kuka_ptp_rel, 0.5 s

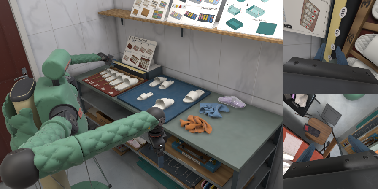R joints 22 114 -16 125 113 -83 26, 491 -552 276, 0 0 -100, 0 100 0, 110. L joints 87 108 -98 81 -92 24 -84, 512 1108 103, 71 40 -58, -51 -28 -82, 35. Torso joints 591. Base. Camera 296 -1325 1043, 17 86 -49, 97 -23 -8

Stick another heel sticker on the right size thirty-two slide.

L: PTP_REL {A1 -0.03, A2 -0.14, A3 -0.02, A4 -0.14, A5 0.10, A6 0.03, A7 -0.06}
L: GRIP(3.1)
